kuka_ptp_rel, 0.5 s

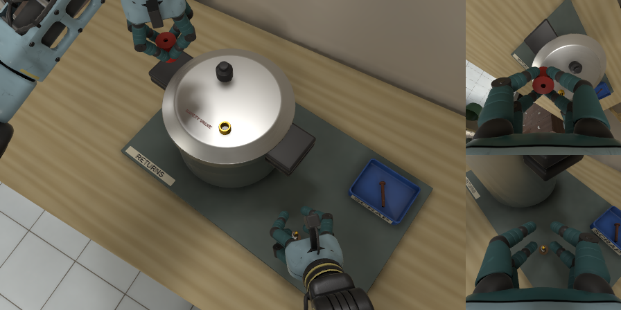R joints 22 29 -45 100 -145 48 -89, 536 -37 96, 54 51 -67, 69 -72 0, 20, tips 19 -18 131, 19 18 131, -19 18 131, -19 -18 131. L joints 80 17 -42 39 47 -108 144, 635 262 290, 0 0 -100, 68 -73 0, 8, tips 19 12 130, 19 -13 130, -19 -6 131, -19 8 130. Torso joints 793. Base. Camera 344 -61 807, 32 24 -92, 52 -86 -5

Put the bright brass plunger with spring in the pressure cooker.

R: PTP_REL {A1 -1.54, A2 -1.33, A3 -0.05, A4 -3.48, A5 -0.46, A6 -3.16, A7 -2.22}
R: GRIP(20.3)
L: PTP_REL {A1 -0.09, A2 0.03, A3 0.01, A4 0.09, A5 0.00, A6 0.03, A7 0.03}
L: GRIP(0.0)
